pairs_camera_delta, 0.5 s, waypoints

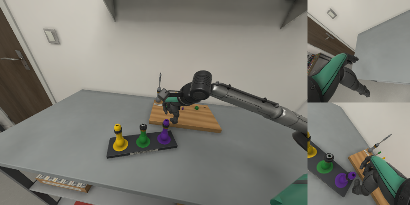R 67 69 458, -6 85 52, -35 -50 79, 21, tips 16 22 107, 17 72 108, 6 43 73, -10 41 63, -21 39 58. L -468 -1 239, -5 86 51, 35 50 -79, 96, tips 15 12 123, 21 -106 124, 4 -106 125, -13 -107 122, -28 -104 102. Base. Head -20 23. Camera 434, 5 -86 -51

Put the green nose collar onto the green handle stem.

R: position x=+129 y=-35 z=+138 rotation rx=+0.1 ry=-2.9 rz=-1.8 grip=+1 thumb thumb_x=+0 thumb_y=-1 thumb_z=-1 index index_x=+0 index_y=+0 index_z=+0 middle middle_x=+0 middle_y=+0 middle_z=+2 ring ring_x=+0 ring_y=-1 ring_z=+2 little little_x=+0 little_y=+0 little_z=+1 | L: position x=+0 y=+0 z=+1 | base forward=+0 left=+0 turn_left=+0.0
